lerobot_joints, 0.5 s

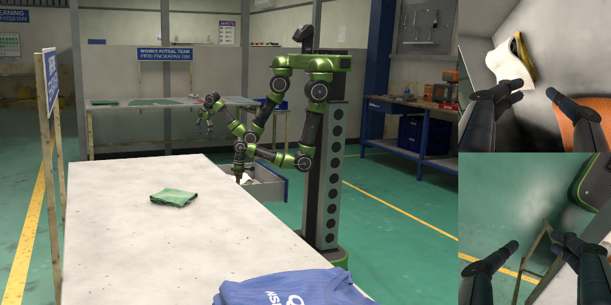R joints 30 20 119 -18 -102 -161, 484 -488 903, 1 0 -100, -53 85 0, 50, tips 0 -34 145, 12 33 146, -12 33 147. L joints -20 2 107 -1 -107 -94, 422 7 715, -22 -59 -77, 33 70 -63, 35, tips 0 27 146, 12 -25 147, -12 -25 146. Torso joints 488. Base. Camera 1231 2202 1441, -31 -92 -23, -95 32 1
{"right_j1.pos": 29.7, "right_j2.pos": 20.4, "right_j3.pos": 119.1, "right_j4.pos": -17.8, "right_j5.pos": -102.2, "right_j6.pos": -161.4, "right_grip.pos": 40, "right_thumb_x.pos": 0.0, "right_thumb_y.pos": -34.3, "right_thumb_z.pos": 145.2, "right_index_x.pos": 11.5, "right_index_y.pos": 33.4, "right_index_z.pos": 146.3, "right_middle_x.pos": -11.5, "right_middle_y.pos": 33.2, "right_middle_z.pos": 146.6, "left_j1.pos": -19.6, "left_j2.pos": 2.1, "left_j3.pos": 107.2, "left_j4.pos": -0.6, "left_j5.pos": -106.5, "left_j6.pos": -93.8, "left_grip.pos": 28, "left_thumb_x.pos": 0.0, "left_thumb_y.pos": 26.5, "left_thumb_z.pos": 145.7, "left_index_x.pos": 11.5, "left_index_y.pos": -25.3, "left_index_z.pos": 146.6, "left_middle_x.pos": -11.5, "left_middle_y.pos": -25.4, "left_middle_z.pos": 146.3, "t1.pos": 487.6, "forward.pos": 0.0, "left.pos": 0.0, "turn_left.pos": 0.0}

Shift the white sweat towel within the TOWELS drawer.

{"right_j1.pos": 29.7, "right_j2.pos": 20.4, "right_j3.pos": 119.0, "right_j4.pos": -17.8, "right_j5.pos": -102.2, "right_j6.pos": -161.4, "right_grip.pos": 40, "right_thumb_x.pos": 0.0, "right_thumb_y.pos": -34.5, "right_thumb_z.pos": 145.3, "right_index_x.pos": 11.5, "right_index_y.pos": 34.1, "right_index_z.pos": 146.3, "right_middle_x.pos": -11.5, "right_middle_y.pos": 33.8, "right_middle_z.pos": 146.6, "left_j1.pos": -19.5, "left_j2.pos": 2.6, "left_j3.pos": 102.7, "left_j4.pos": 5.3, "left_j5.pos": -104.9, "left_j6.pos": -87.7, "left_grip.pos": 28, "left_thumb_x.pos": 0.0, "left_thumb_y.pos": 25.8, "left_thumb_z.pos": 145.7, "left_index_x.pos": 11.5, "left_index_y.pos": -25.5, "left_index_z.pos": 146.7, "left_middle_x.pos": -11.5, "left_middle_y.pos": -25.3, "left_middle_z.pos": 146.4, "t1.pos": 487.6, "forward.pos": -0.1, "left.pos": 0.0, "turn_left.pos": 0.0}
